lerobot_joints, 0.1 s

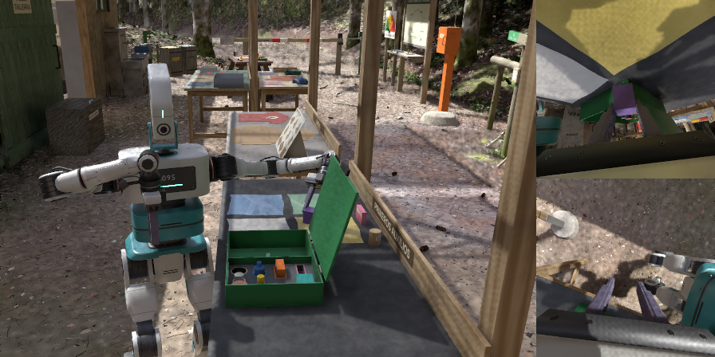R joints 107 28 -80 103 -71 104 -12, 397 -89 197, 0 -1 -100, -100 0 0, 51. L joints 115 131 -92 92 -55 100 -77, 218 547 130, 52 -57 -64, 75 66 1, 43. Torso joints 270. Base. Camera 1885 -218 903, -89 31 -33, 33 94 1
{"right_j1.pos": 106.7, "right_j2.pos": 27.8, "right_j3.pos": -80.0, "right_j4.pos": 102.6, "right_j5.pos": -71.2, "right_j6.pos": 104.0, "right_j7.pos": -11.7, "right_grip.pos": 40, "left_j1.pos": 115.1, "left_j2.pos": 130.7, "left_j3.pos": -92.3, "left_j4.pos": 91.5, "left_j5.pos": -55.1, "left_j6.pos": 100.1, "left_j7.pos": -77.4, "left_grip.pos": 34, "t1.pos": 269.7, "forward.pos": 0.0, "left.pos": 0.0, "turn_left.pos": 0.0}

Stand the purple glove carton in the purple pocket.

{"right_j1.pos": 106.7, "right_j2.pos": 27.8, "right_j3.pos": -79.9, "right_j4.pos": 102.6, "right_j5.pos": -71.1, "right_j6.pos": 104.0, "right_j7.pos": -11.7, "right_grip.pos": 40, "left_j1.pos": 110.9, "left_j2.pos": 134.6, "left_j3.pos": -90.6, "left_j4.pos": 101.0, "left_j5.pos": -51.0, "left_j6.pos": 98.6, "left_j7.pos": -76.2, "left_grip.pos": 32, "t1.pos": 268.8, "forward.pos": 0.0, "left.pos": 0.0, "turn_left.pos": 0.0}
